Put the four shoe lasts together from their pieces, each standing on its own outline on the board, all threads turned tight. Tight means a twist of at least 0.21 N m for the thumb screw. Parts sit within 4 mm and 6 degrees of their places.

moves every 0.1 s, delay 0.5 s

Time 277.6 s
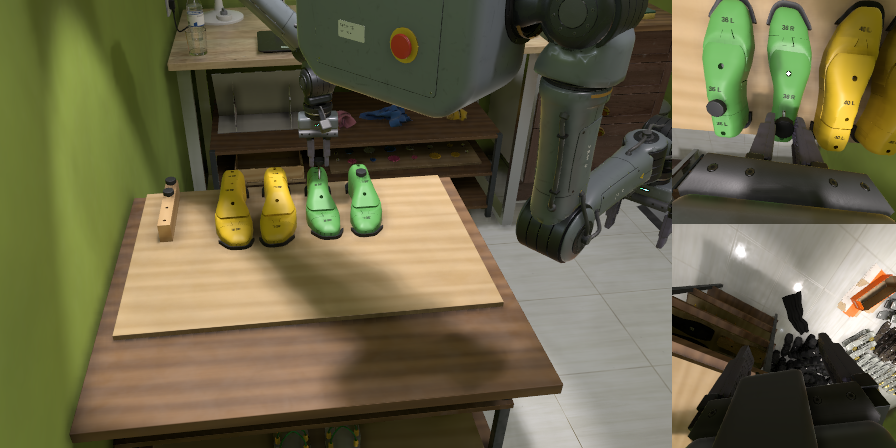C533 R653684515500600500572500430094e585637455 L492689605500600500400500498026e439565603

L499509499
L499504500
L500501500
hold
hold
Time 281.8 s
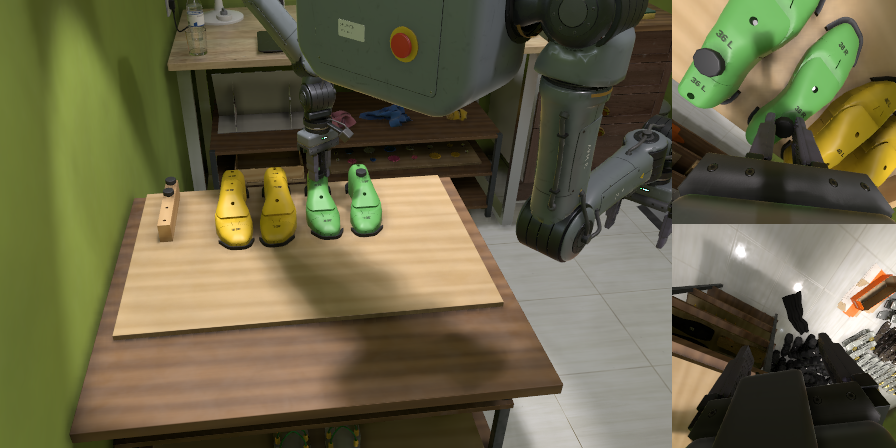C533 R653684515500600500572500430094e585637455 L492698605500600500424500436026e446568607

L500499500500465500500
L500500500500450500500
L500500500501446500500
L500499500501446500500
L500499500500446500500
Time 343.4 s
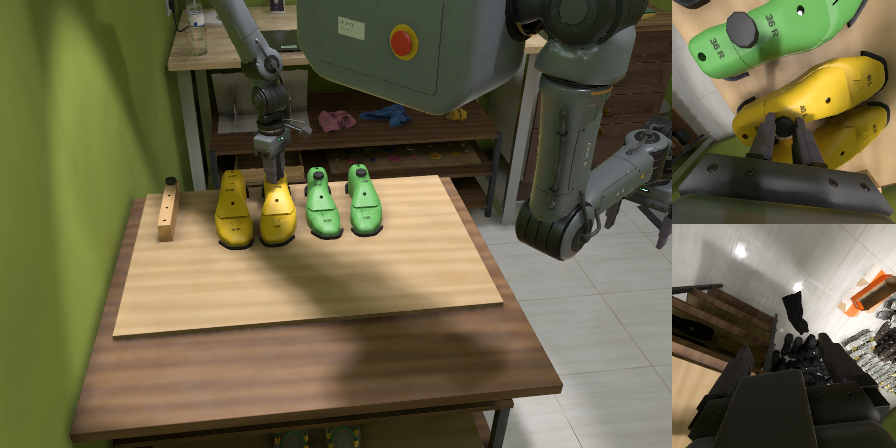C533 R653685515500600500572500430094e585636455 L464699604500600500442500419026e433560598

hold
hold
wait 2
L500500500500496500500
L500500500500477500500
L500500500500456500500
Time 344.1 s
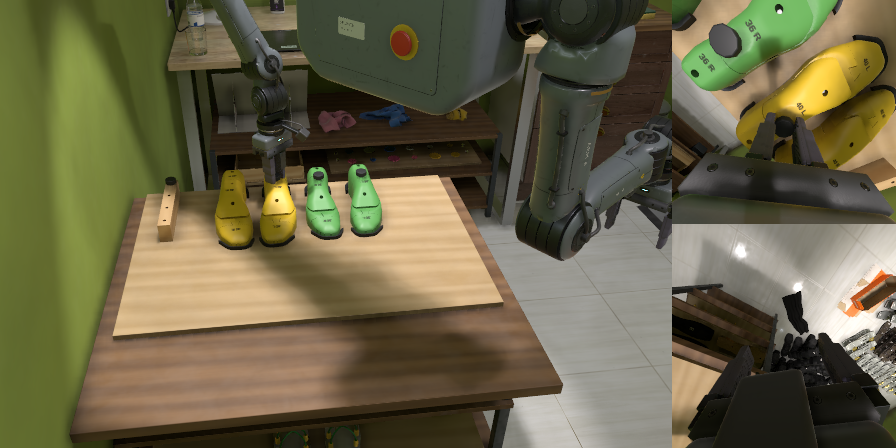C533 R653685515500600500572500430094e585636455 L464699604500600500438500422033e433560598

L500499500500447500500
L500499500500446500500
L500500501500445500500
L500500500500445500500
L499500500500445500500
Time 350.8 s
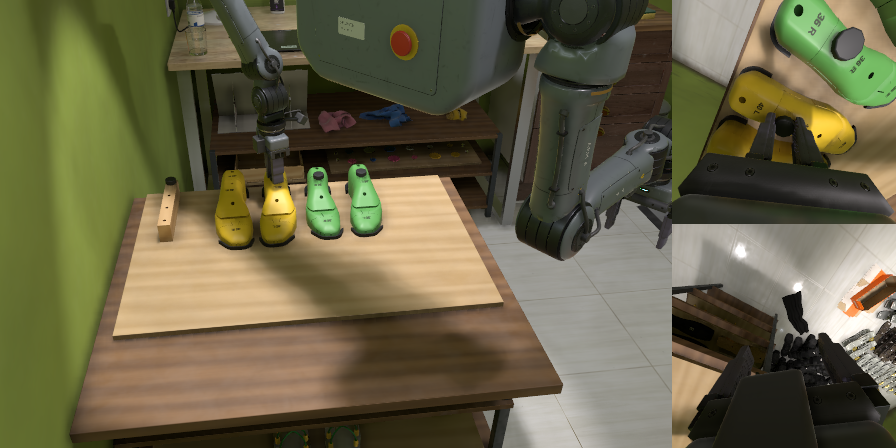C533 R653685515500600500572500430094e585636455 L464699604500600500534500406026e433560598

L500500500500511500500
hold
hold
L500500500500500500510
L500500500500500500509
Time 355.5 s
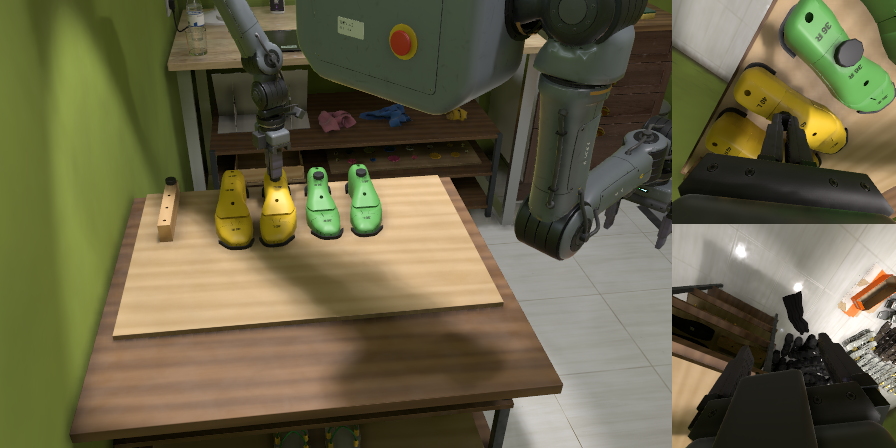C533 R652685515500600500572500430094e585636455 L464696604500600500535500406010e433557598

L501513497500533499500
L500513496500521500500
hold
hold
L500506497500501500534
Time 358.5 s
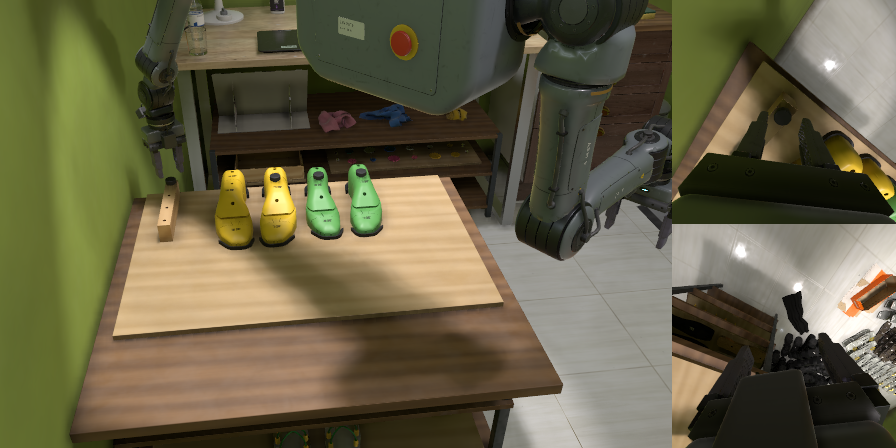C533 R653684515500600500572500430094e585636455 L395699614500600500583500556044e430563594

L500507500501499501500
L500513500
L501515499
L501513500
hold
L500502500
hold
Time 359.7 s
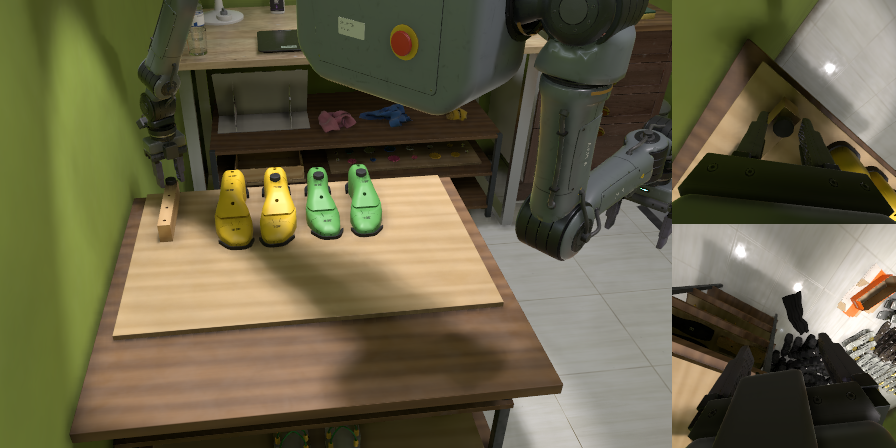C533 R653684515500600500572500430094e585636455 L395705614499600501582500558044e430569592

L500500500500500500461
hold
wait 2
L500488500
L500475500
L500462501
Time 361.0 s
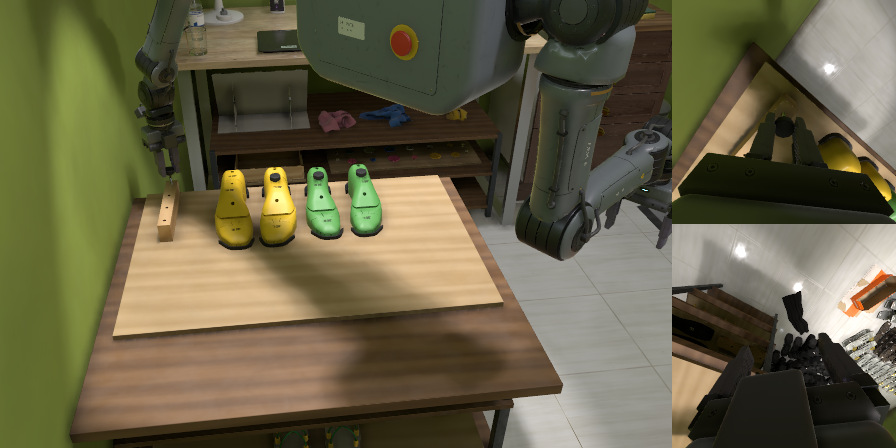C533 R653685515500600500572500430094e585636455 L395695614499600501582500558026e430559595

L526500492499448500500
L527500492499447499500
L527499492500447500500
L526499493500447500500
L527500493500446500500
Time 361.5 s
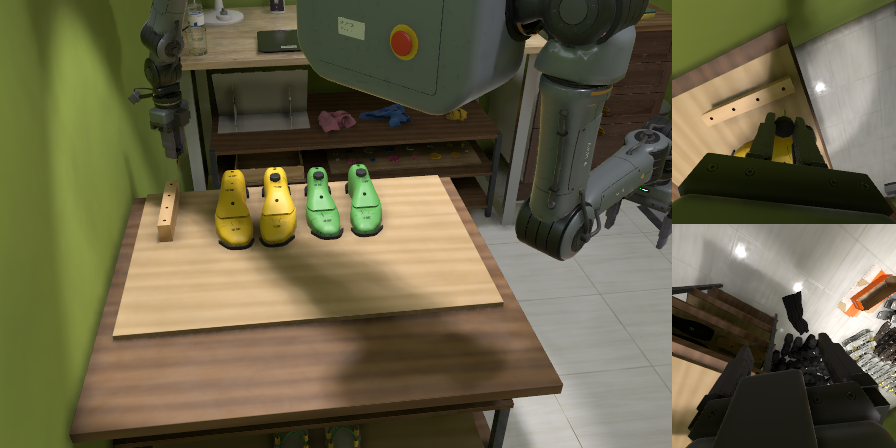C533 R653685515500600500572500430094e585636455 L404684611499600500537500593026e433544597

L527500492500446500500
L527499493500447500500
L525499493500448500500
L524499493500451500500
L519500494500461500500
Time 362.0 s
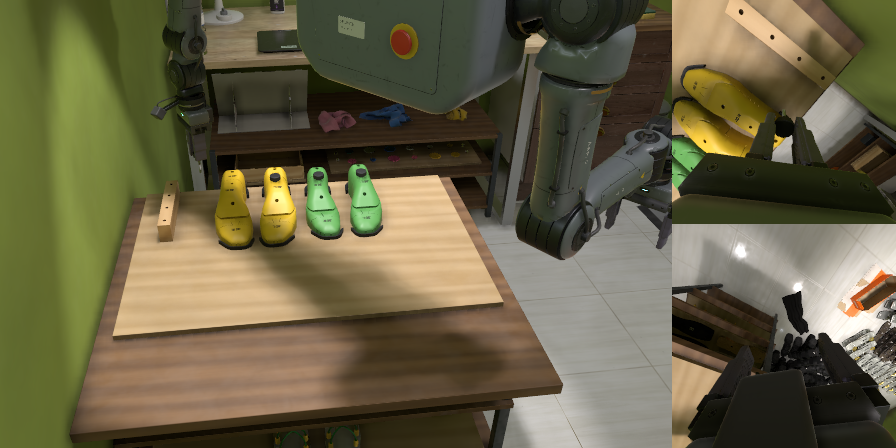C533 R653685515500600500572500430094e585635455 L418683607500600500441500581026e431539596

L513501496500473500500
L507507498500485499500
L503511499500494499500
L501508500
L500503500
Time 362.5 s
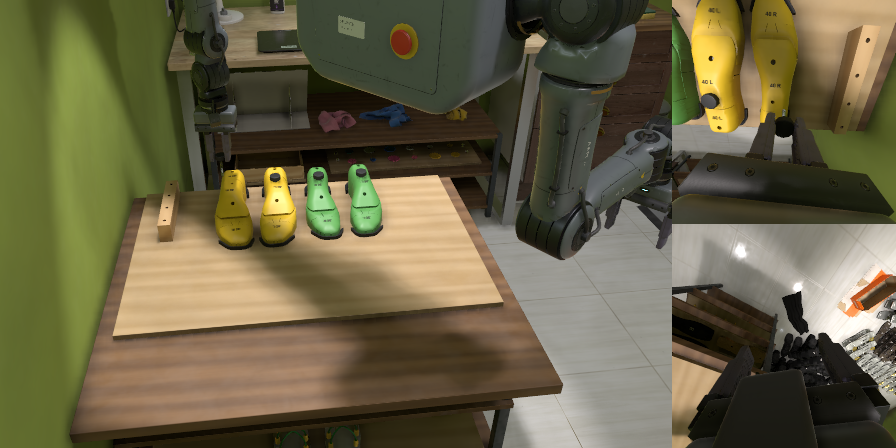C533 R653685515500600500572500430094e585635455 L433683602500600500400500495026e430538594

hold
hold
hold
hold
hold
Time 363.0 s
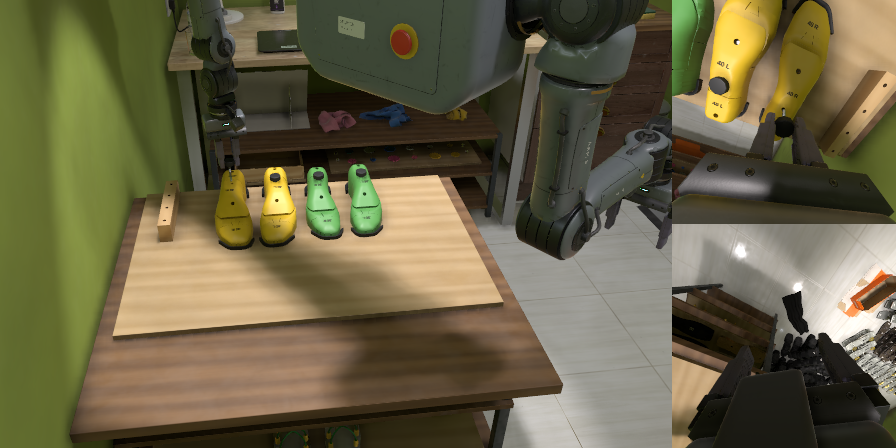C533 R653685514500600500572500430094e585635455 L436686601501600500405501468026e430541595

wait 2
L501502501
L501503501
L501505500
L500506500
L500504500
hold
L500500500
hold
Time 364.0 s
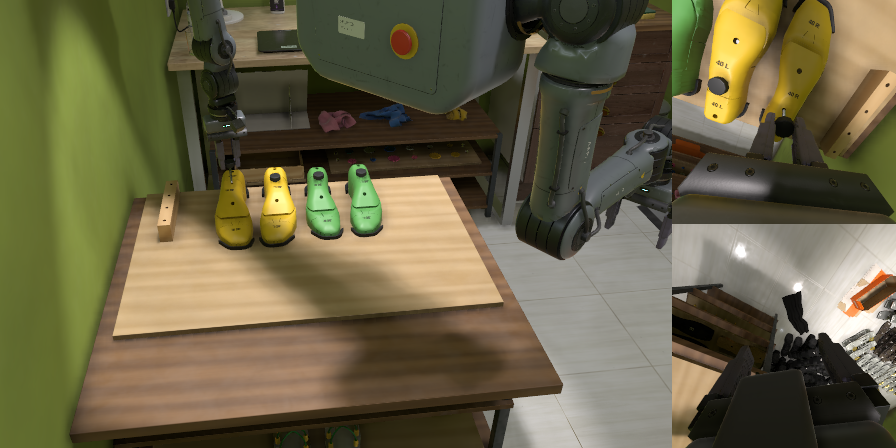C533 R653685515500600500572500430094e585635455 L437687601501600500405501469026e430542595

L500501500
L500508500
L500515499
L500517499
L500515500
L500513500
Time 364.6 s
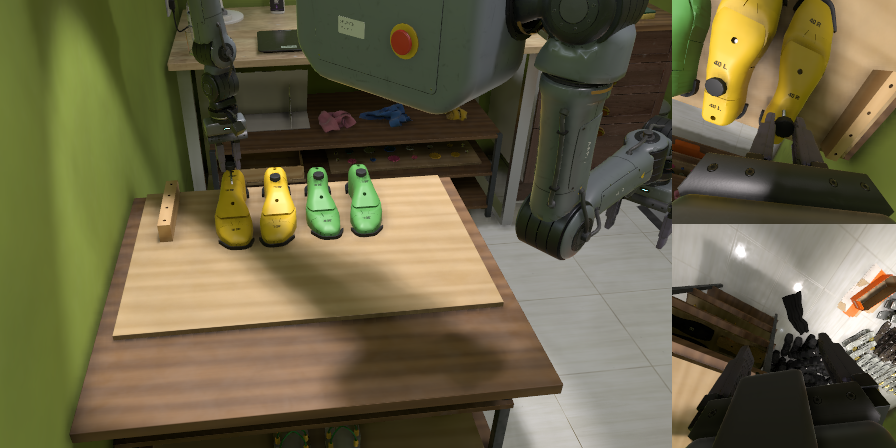C533 R653685515500600500572500430094e585635455 L437689601501600500405501469026e430544595

L500509500
L500505500
hold
hold
L500501500500524500500
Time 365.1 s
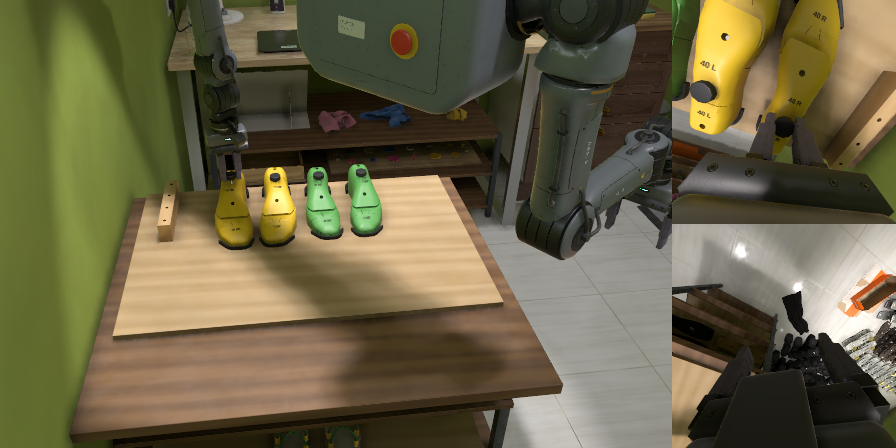C533 R653685515500600500572500430094e585635455 L437696601501600500405501469026e431550596

L500501500500548500500
L500501500500556500500
L500501500500557500500
L500501500500557500500
L500501500500557500500
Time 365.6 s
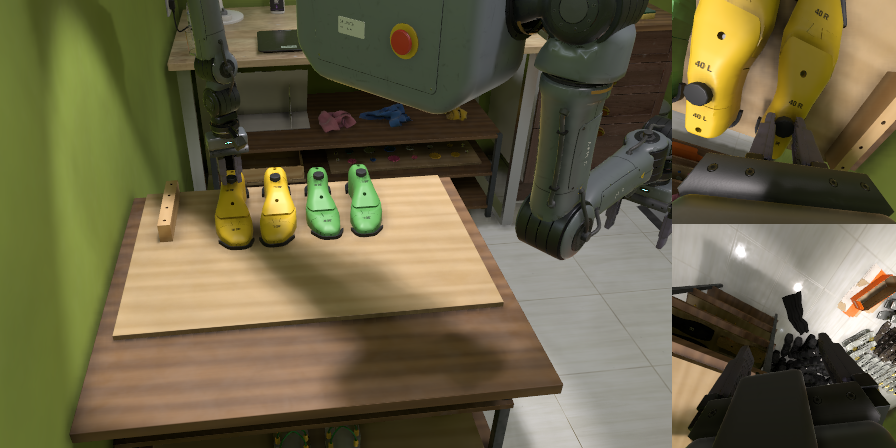C533 R653685515500600500572500430094e585635455 L437698601501600500404501473026e431553596

L500501500500557500500
L501501500500557500500
L501501500500557500500
L501501500500557500500
L501501500500558500500
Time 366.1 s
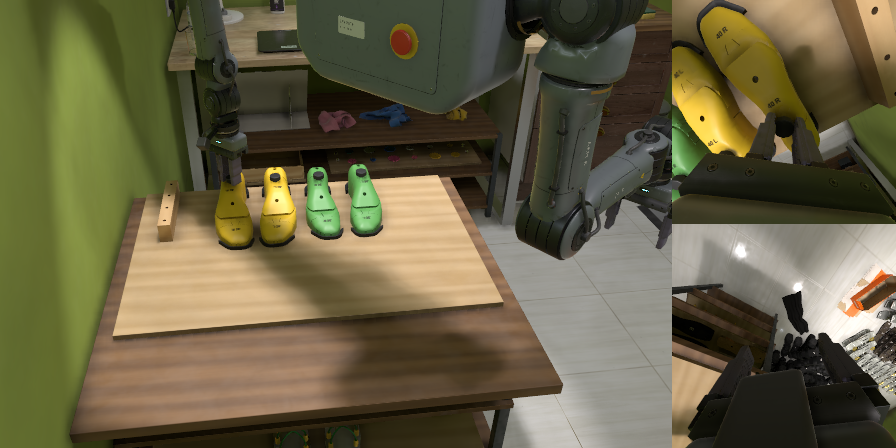C533 R653685515500600500572500430094e585635455 L436698601500600499429501570026e431553596

L501501500500558500500
L501501499500557500500
L501501499500557500500
L501501499500557500500
L501501499500557500500
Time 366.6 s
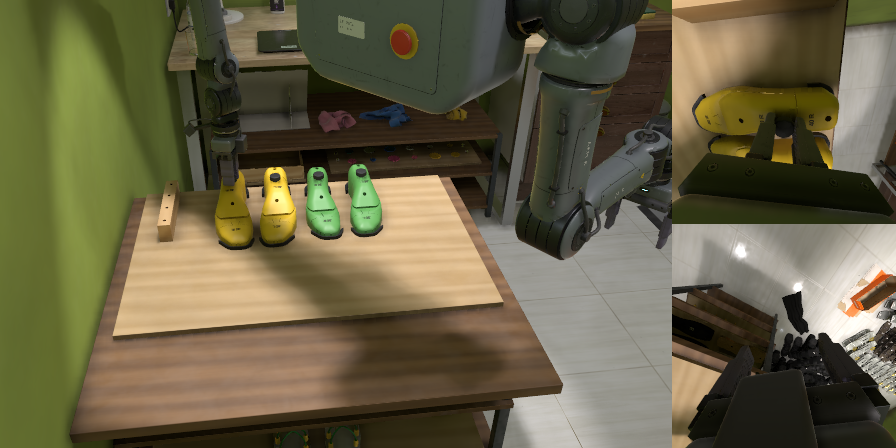C533 R653685515500600500572500430094e585635455 L436698601499600500528501596026e431553597

L500501499500557500500
L500501499500557500500
L500501499500557500500
L500501499499557500500
L500501499499556500500
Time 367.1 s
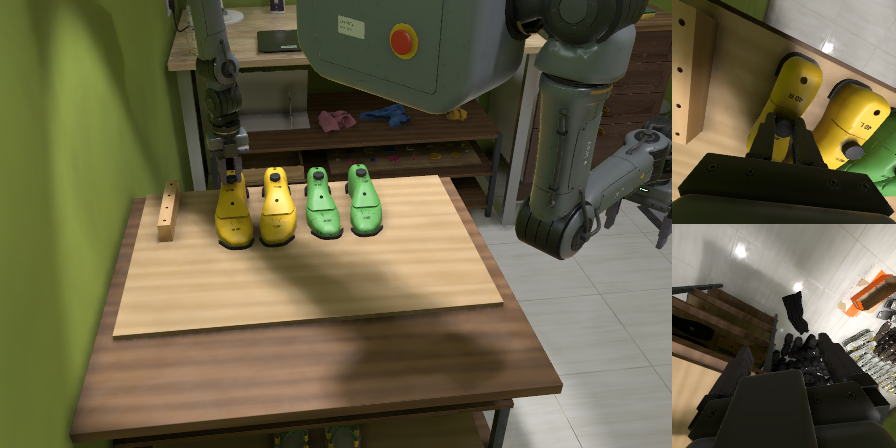C533 R653685515500600500572500430094e585635455 L437698601499600501600501509026e432553597

L500501499500556500500
L499501499500557500500
L499501499500557500500
L499501499500557500500
L499501499500553500500
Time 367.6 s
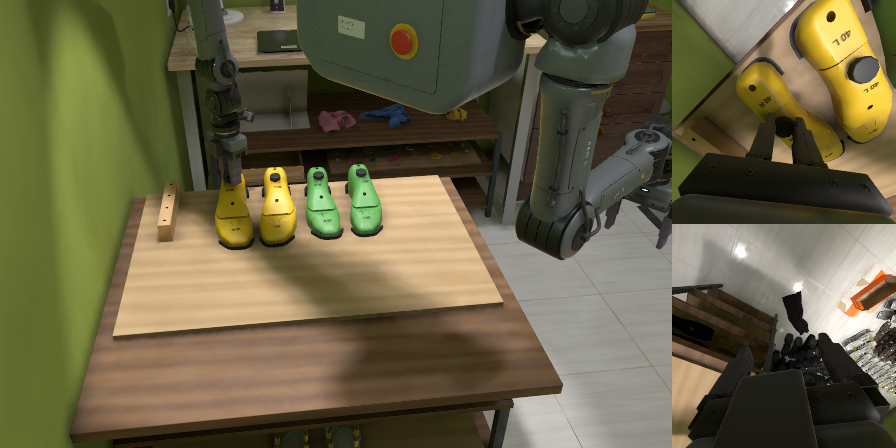C533 R653685515500600500572500430094e585635455 L437698601500600501564501423026e432553597

L499501500500533500500
hold
L499501500500502500500
hold
hold
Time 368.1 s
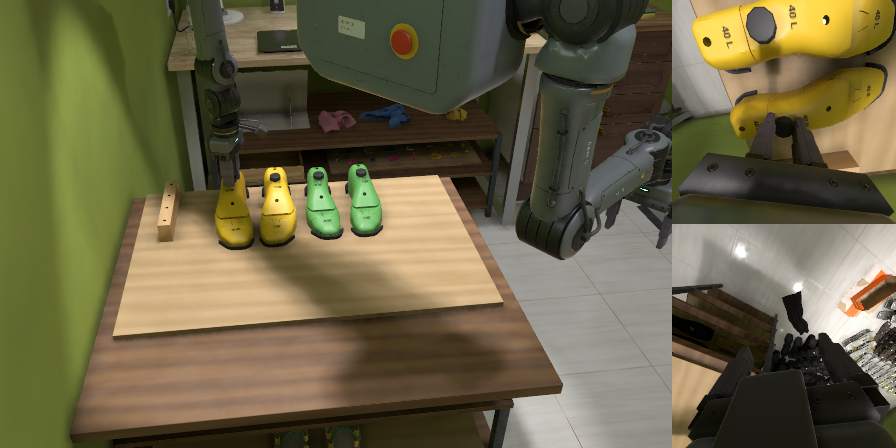C533 R653685515500600500572500430094e585635455 L437698601501600501464501407026e432553597

L499501500500500500510
L499501500500500500509
hold
hold
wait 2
L500500500500496500500
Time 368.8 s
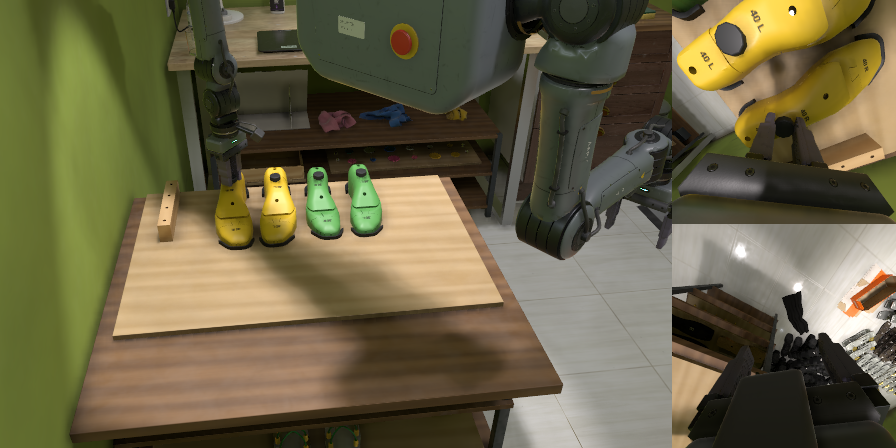C533 R653685515500600500572500430094e585635455 L437698601501600500446501416026e432553597

L500499500500476500500
L500499500499456500500
L500500500499447500500
L500500500500446501500
L500500500500446501500
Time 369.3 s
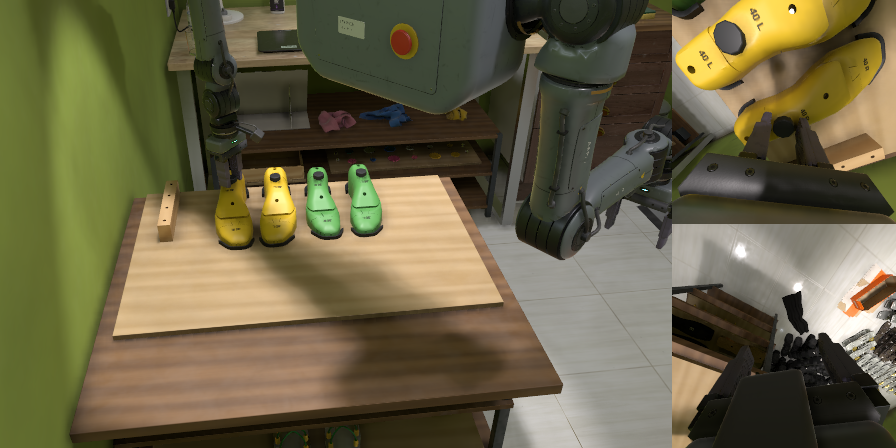C533 R653684515500600500572500430094e585635455 L437698601501600500448501415035e432553597

L500500500500445500500
L500500500500445500500
L501500500500445500500
L501500500500445500500
L500500500500445500500
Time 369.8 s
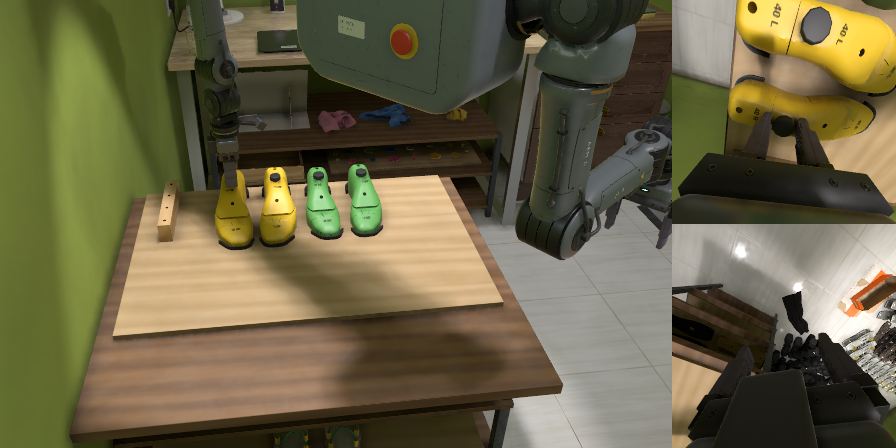C533 R653685515500600500572500430094e585635455 L437698601500600500529500404035e432553597

L500500500500445500500
L500500500500445500500
L500500500500446500500
L500500500500446500500
L500500500500445500500
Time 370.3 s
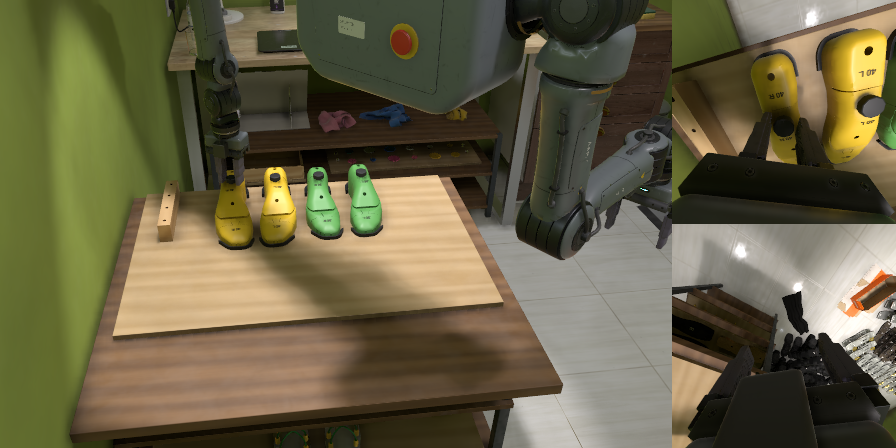C533 R653685515500600500572500430094e585635455 L437698601500600500597500477035e432553597

L500500500500445500500
L500500500500445500500
L500500500500445500500
L500500500500445500500
L500500500500446500500
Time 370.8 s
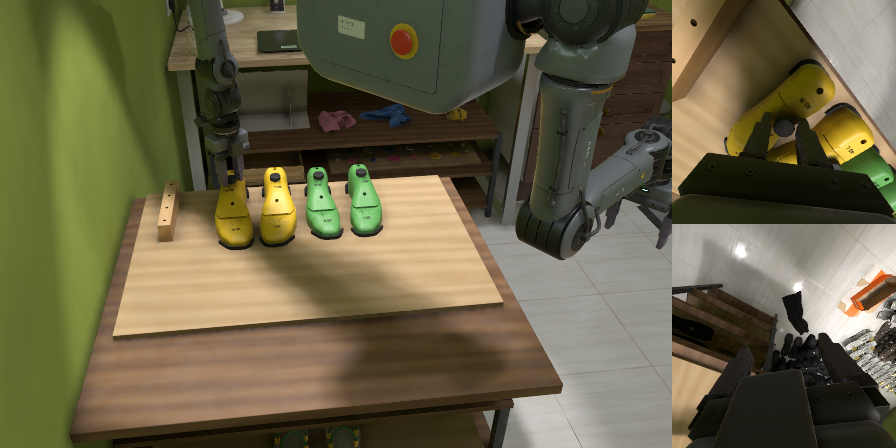C533 R653685515500600500572500430094e585635455 L437698601500600500569500573035e432553597

L500500500500446500500
L500500500500445500500
L500500500500445500500
L500500500500445500500e498500498
L500500500500445500500
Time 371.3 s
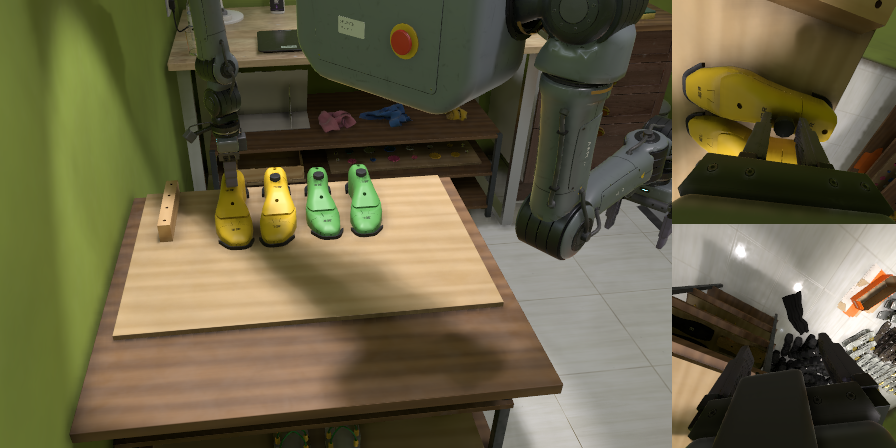C533 R653685515500600500572500430094e585635455 L437698601500600500471500596035e432553597

L501500500500445500500
L499500499499446500500
L500500500500449500500
L500500500500468500500
hold
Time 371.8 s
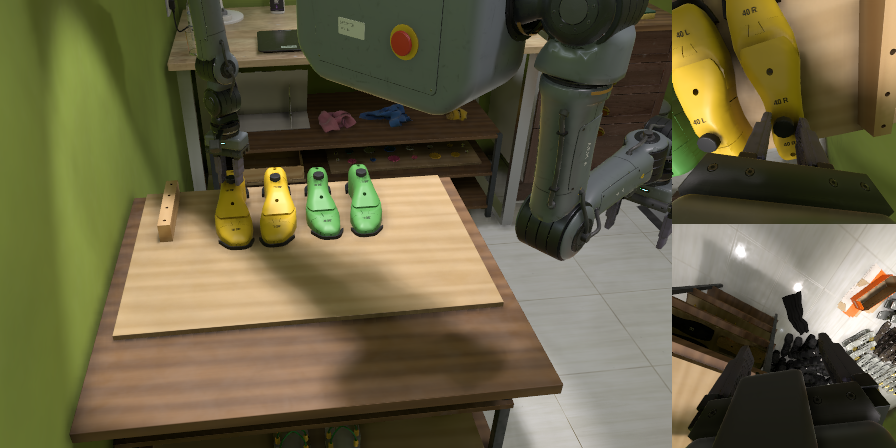C533 R653685515500600500572500430094e585636455 L437698601500600500403500523035e431553597

hold
L500500500500500500500
hold
L500500500500500500465
hold
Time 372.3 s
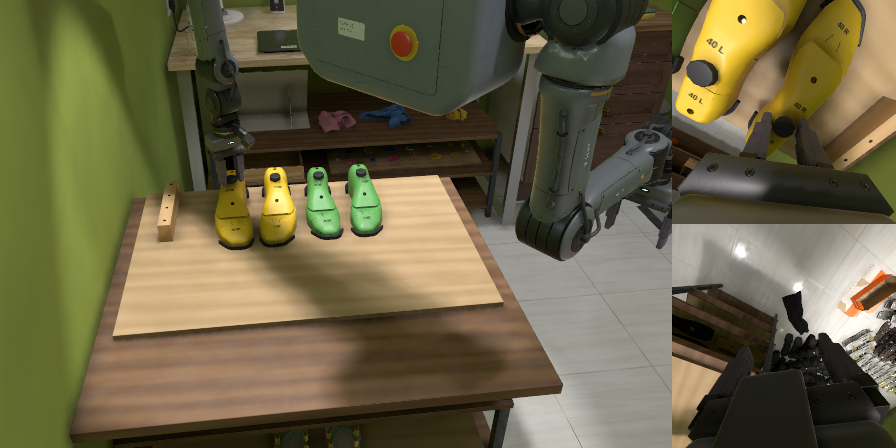C533 R653685515500600500572500430094e585636455 L437698601500600500416500446035e431553596

hold
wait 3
L500500500500504500500
L500500500500523500500
L500500500500544500500
L500500500500553500500
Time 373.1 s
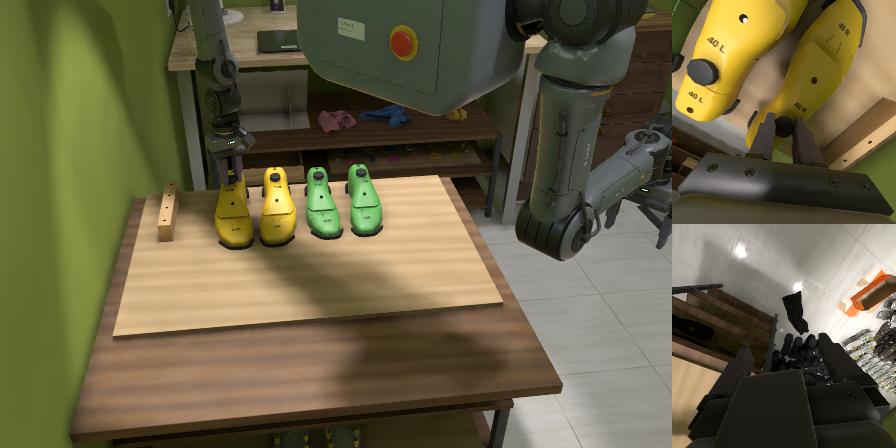C533 R653685515500600500572500430094e585636455 L437698601500600500416500446026e431553596

L500500500500555500500
L500500500500555500500
L500500500500555500500
L500500500500555500500
L500500500500554500500
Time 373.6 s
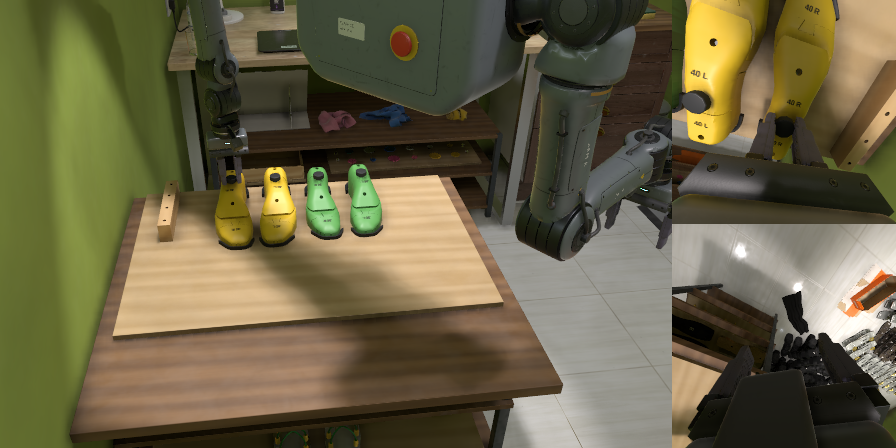C533 R653685515500600500572500430094e585636455 L437698601500600500401500488026e431553597

L500500500500554500500
L500500500500555500500
L500500500500555500500
L500500500500555500500
L500500500500555500500
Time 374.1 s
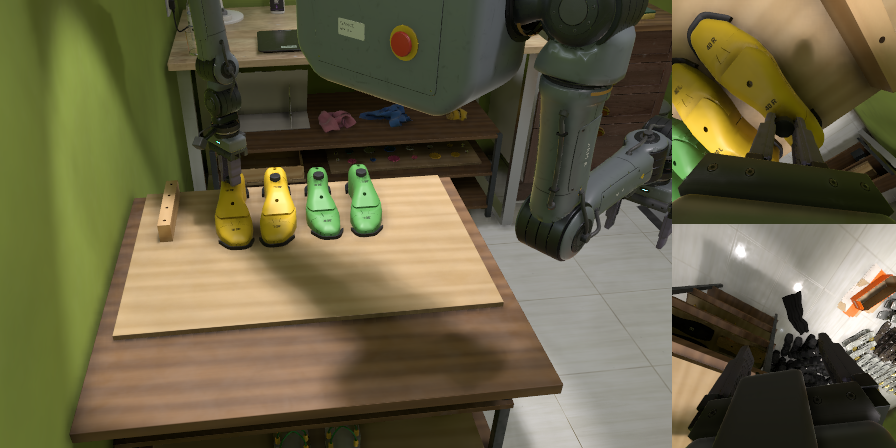C533 R653685515500600500572500430094e585636455 L437698601499600500440500580026e431553597

L500500500500555500500
L500500499500555500500
L500500499500555500500
L500500499500555500500
L500500499500555500500
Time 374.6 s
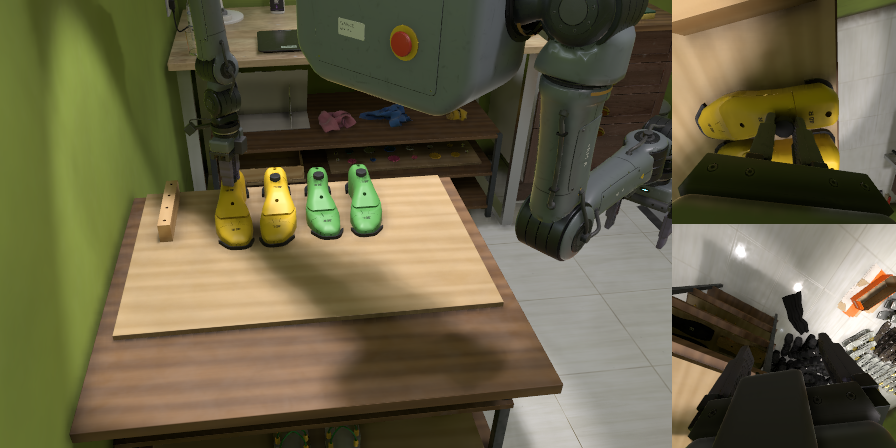C533 R653685515500600500572500430094e585636455 L437698601500600501548500588026e432553597

L500500499499555500500
L500500500499555500500
L500500500500554500500
L500500500500555500500
L500500500500555500500
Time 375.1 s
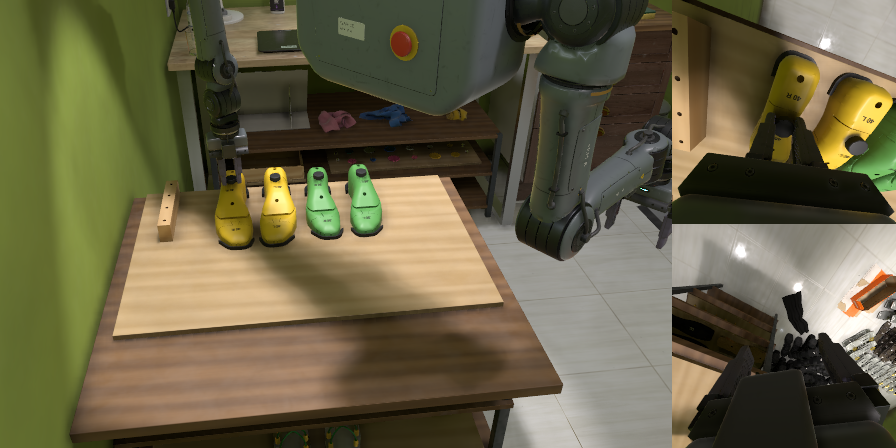C533 R653685515500600500572500430094e585636455 L437698601500600501599500512026e432553597

L499500500500555500500
L499500500500555500500
L499500500500555500500
L499500500500554500500
L499500500500551500500
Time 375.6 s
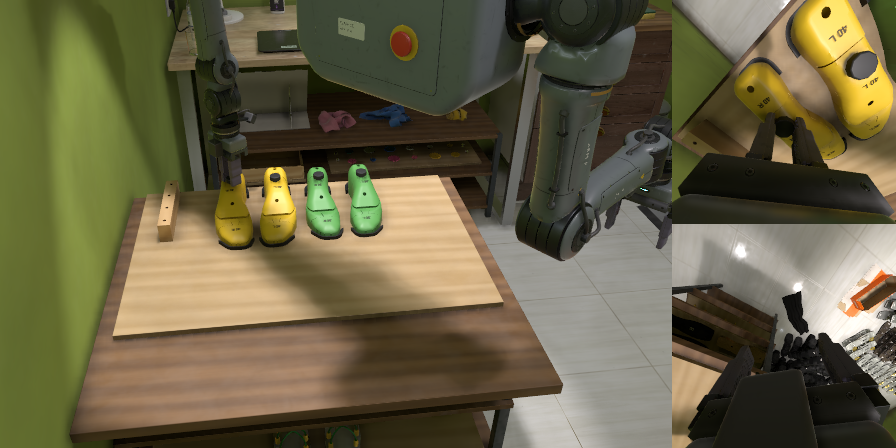C533 R653685515500600500572500430094e585636455 L437698601500600500560500420026e432553597

L499500500500532500500
L500500500500511500500
hold
hold
L499500500500500500510
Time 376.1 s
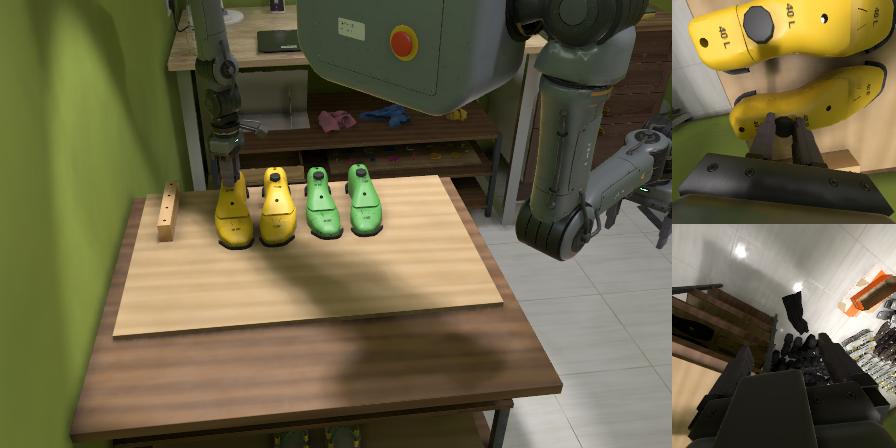C533 R653684515500600500572500430094e585636455 L437698601500600500463500407026e432553597

L499500500500500500509
hold
hold
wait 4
L501500500500487500500
L501500500500465500500
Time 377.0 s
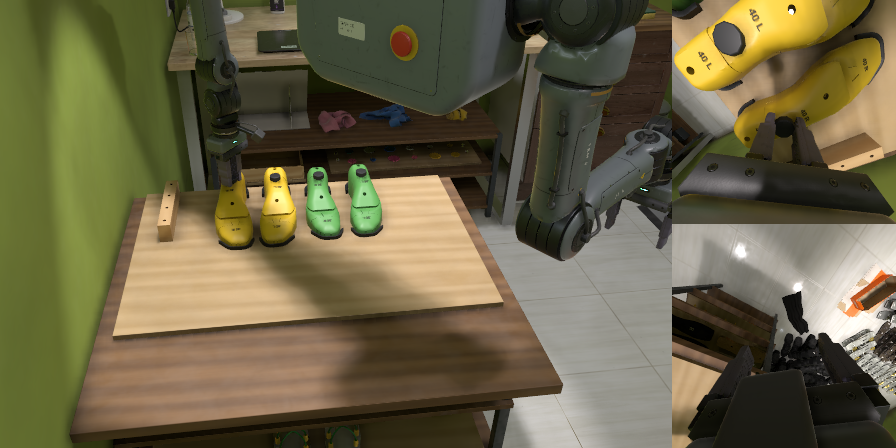C533 R653684515500600500572500430094e585636455 L437698601500600500446500416026e432553597

L501500500500451500500
L501500500500446500500
L500500500500445500500
L500500500500445500500
L500500500500445500500
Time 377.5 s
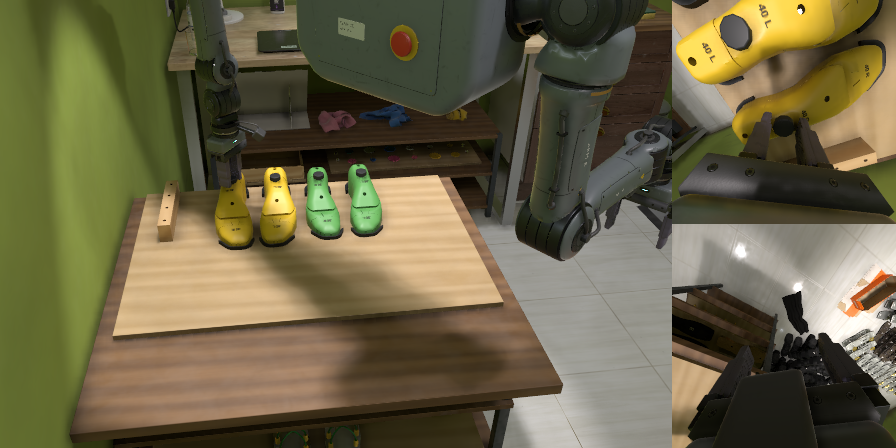C533 R653685515500600500572500430094e585636455 L436698601500600500459500409035e432553597

L500500500500446500500
L500500500500446500500
L500500500500445500500
L500500500500445500500
L500500500500445500500
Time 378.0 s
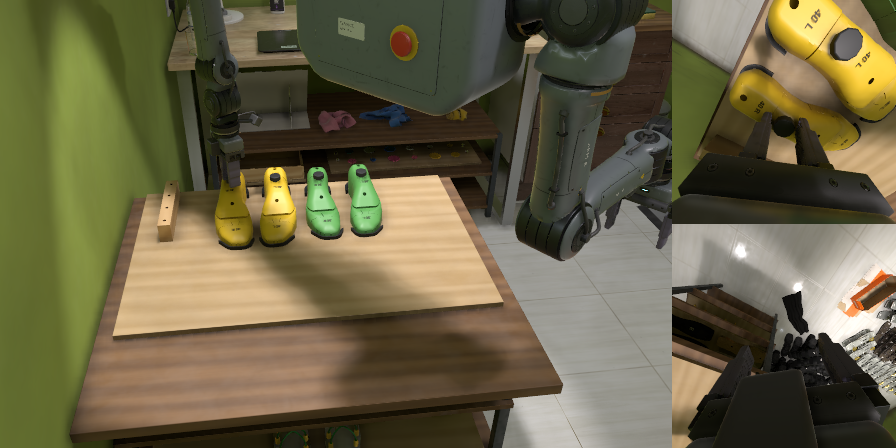C533 R653685515500600500572500430094e585636455 L437698601500600500557500418035e432553597

L500500500500445501500
L500500500500446501500
L500500500500446500500
L500500500500445500500
L500500500500445500500
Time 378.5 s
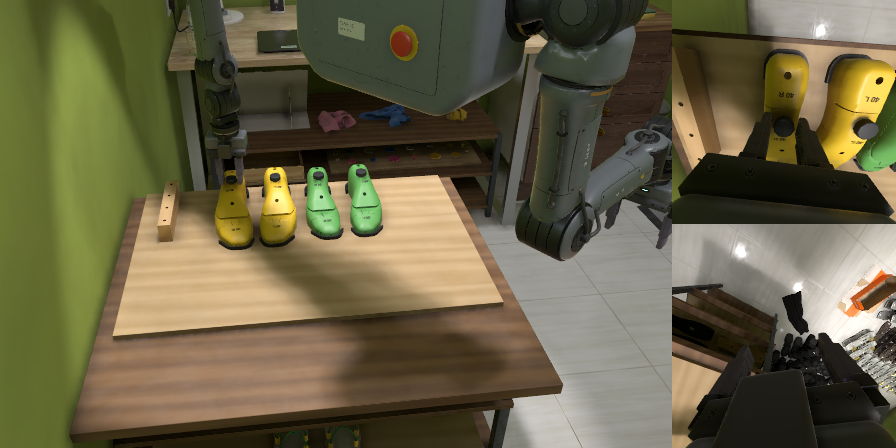C533 R653685515500600500572500430094e585636455 L437698601500600500600500508035e432553597

L500500500500445500500
L500500500500445500500
L500500500500445500500
L500500500500446500500
L500500500500446500500
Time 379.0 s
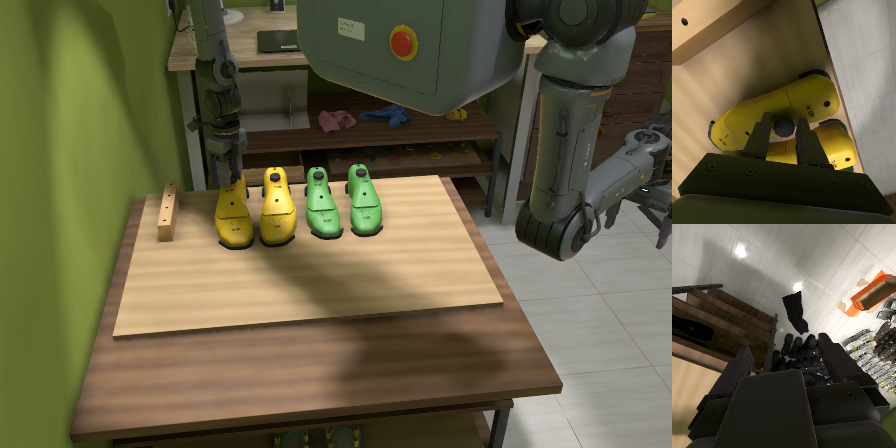C533 R653685515500600500572500430094e585636455 L437698601500600500543500590035e432553597

L500500500500445500500
L500500500500445500500
L500500500500445500500
L500500500500445500500
L500500500500446500500
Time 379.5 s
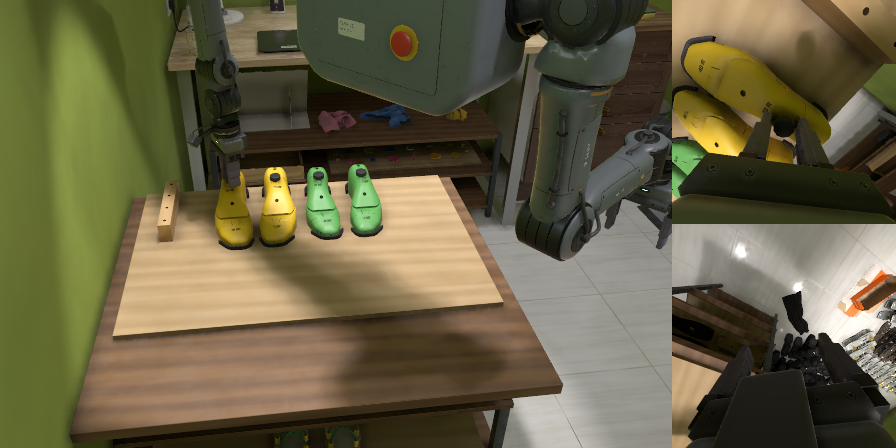C533 R653685515500600500572500430094e585636455 L437698601500600500444500583035e432553597

L500500500500446500500
L500500500500458500500
L500500500500480500500
L500500500500495500500
hold
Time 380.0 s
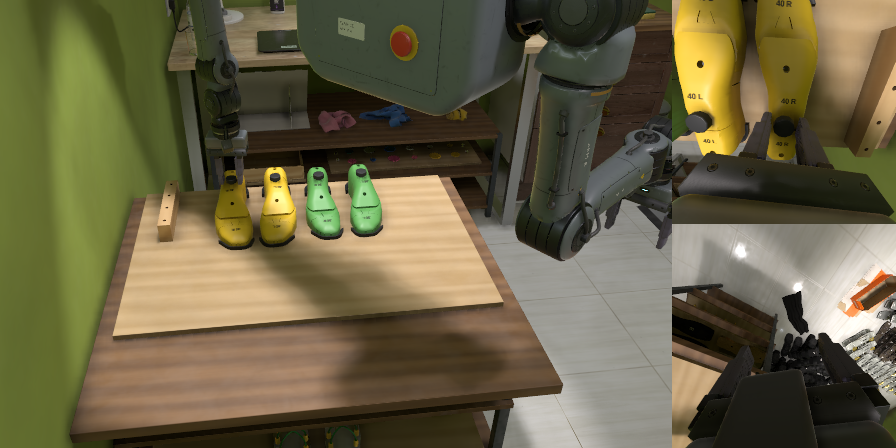C533 R653685515500600500572500430094e585636455 L437698601500600500400500492035e432553597

hold
L500500500500500500465
hold
hold
hold
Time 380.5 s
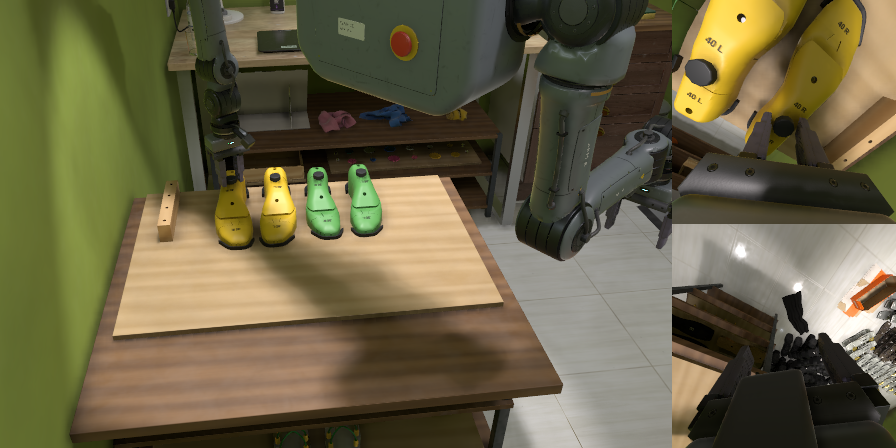C533 R653685515500600500572500430094e585636455 L436698601500600500416500446035e432553597

hold
L500500500
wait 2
L500500500500513500500
L500500500500535500500
L500500500500549500500
L500500500500554500500
L500500500500555500500
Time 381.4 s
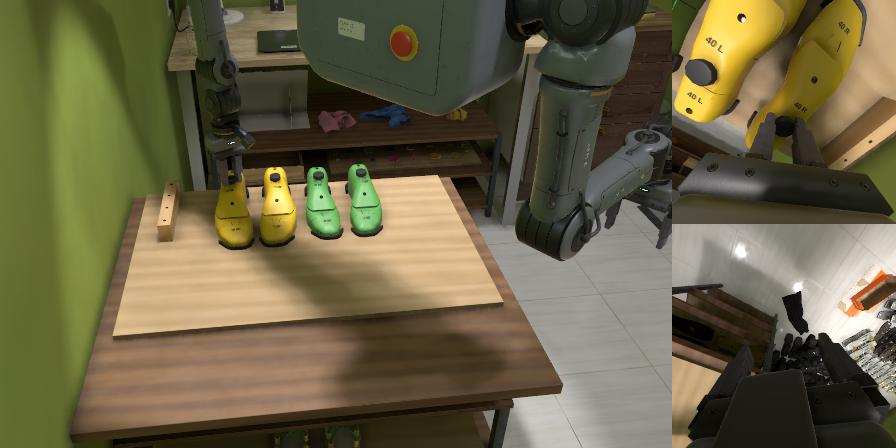C533 R653685515500600500572500430094e585636455 L437698601500600500416500446026e432553597

L500500500500555500500
L500500500500555500500
L500500500500555500500
L500500500500555500500
L500500500500555500500
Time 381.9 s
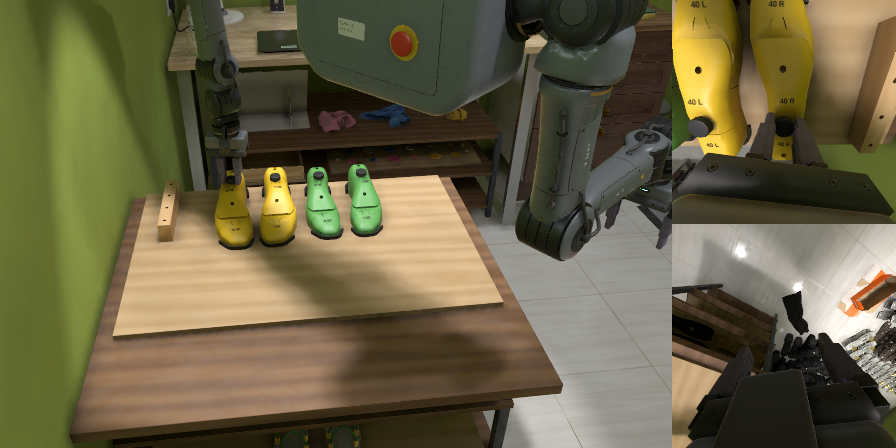C533 R653685515500600500572500430094e585636455 L437698601500600500405500530026e432553597

L500500500500555500500
L500500500500555500500
L500500500500554500500
L500500500500554500500
L500500500500555500500
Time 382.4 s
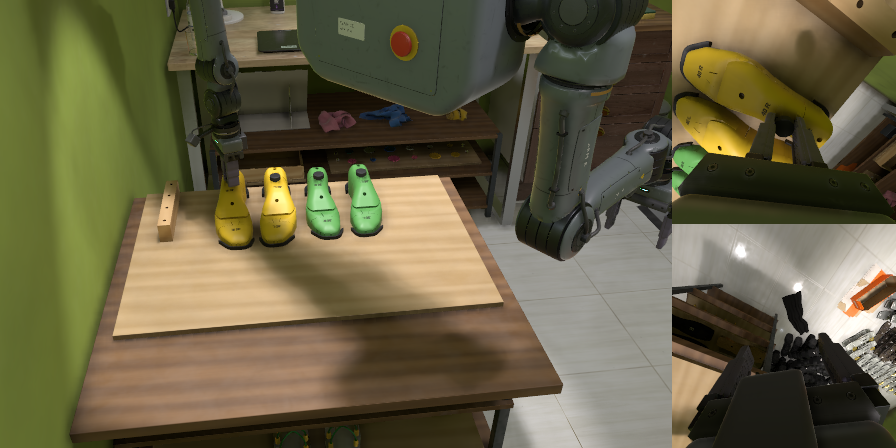C533 R653685515500600500572500430094e585636455 L437698601500600500468500595026e432553597

L500500500500555500500
L500500500500555500500
L500500500500555500500
L500500500500555500500
L500500500500555500500
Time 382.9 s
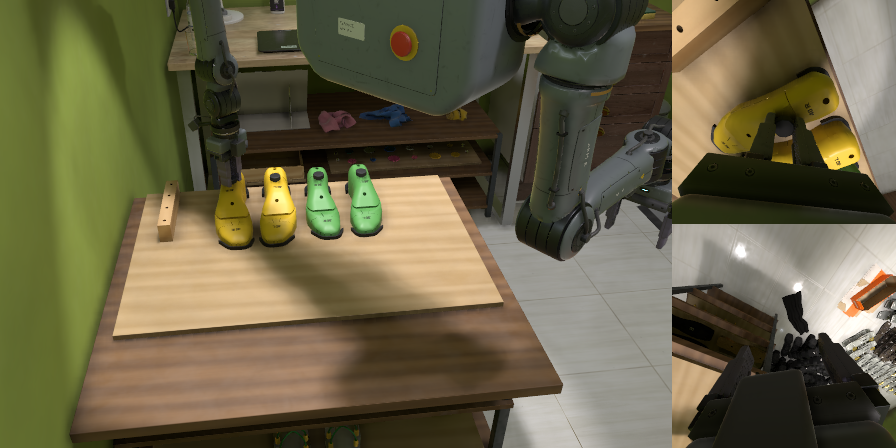C533 R653685515500600500572500430094e585636455 L437698601500600500573500568026e432553597

L500500500500555500500
L500500500500555500500
L500500500500555500500
L500500500500555500500
L500500500500555500500
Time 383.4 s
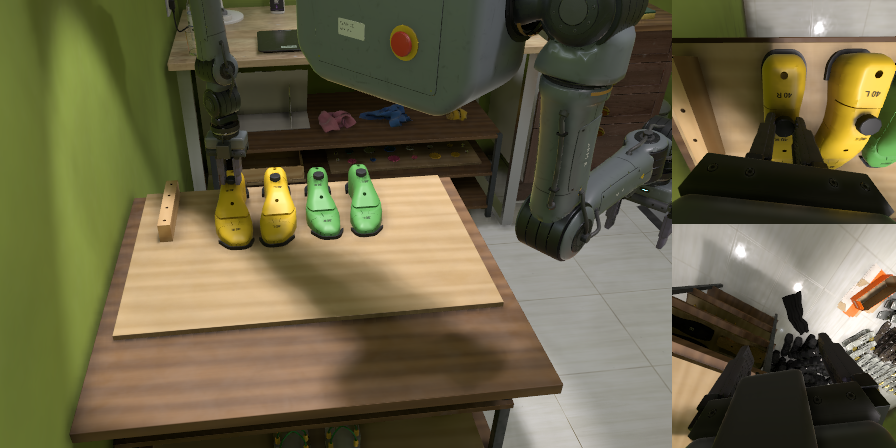C533 R653685515500600500572500430094e585636455 L437699601500600500598500481026e432553598

L500500500500555500500
L500500500500555500500
L500500500500555500500
L500500500500542500500
L500500500500520500500
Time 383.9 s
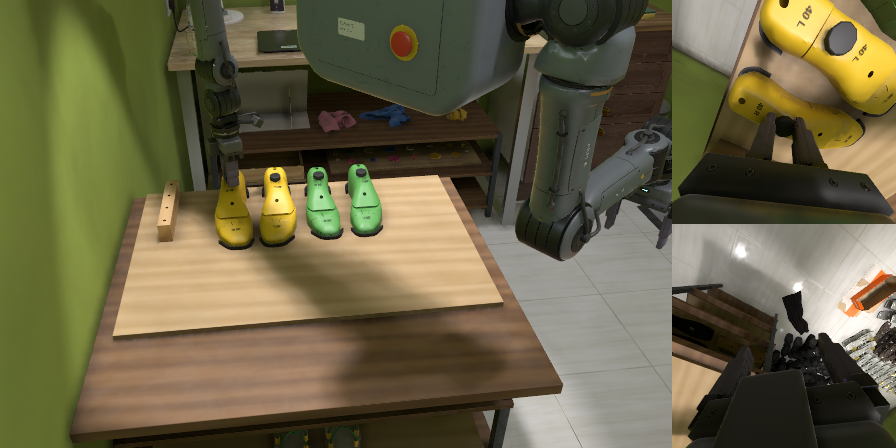C533 R653685515500600500572500430094e585636455 L437699601500600500532500405026e432553598

hold
hold
L500500500500500500510
L500500500500500500509
hold
